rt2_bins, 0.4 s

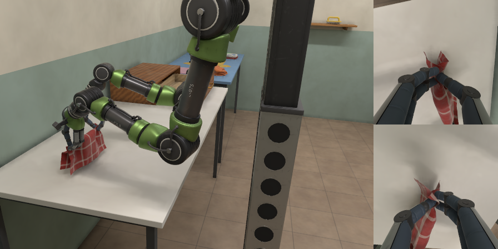R 598 -103 132, -11 -4 -99, -92 -38 12, 0, tips 0 -8 146, 12 6 147, -12 5 147. L 602 80 125, 22 -7 -97, 90 -36 23, 0, tips 0 10 145, 12 -2 145, -12 -2 147. Base. Camera -42 1012 642, 21 -91 -37, -97 -23 3

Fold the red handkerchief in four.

0 122 128 132 118 153 132 254 128 128 128 128 128 128 128 128 128 119 128 136 128 130 128 254 128 128 128 128 128 128 128 128 128 128 128 128
